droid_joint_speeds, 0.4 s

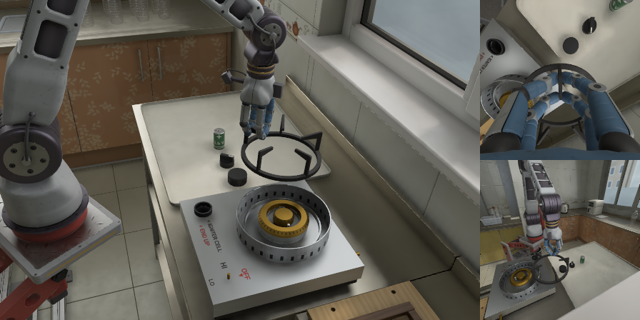R joints 29 19 111 1 50 -49, 723 -231 203, 0 2 -100, 94 34 1, 0, tips 18 -7 145, 18 8 146, -18 8 146, -18 -7 146. Torso joints 378. Base. Camera 11 -777 775, 62 52 -59, 65 -76 3

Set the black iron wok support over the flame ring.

[0.53, -0.13, 0.22, 0.01, -0.09, -0.63, 1.00, 0.000, 0.000, 0.000, 0.000, 0.000, 0.000, 0.000, 0.000, -0.006, 0.000, 0.000, 0.000, 0.000, 0.000, 0.000, 0.000]
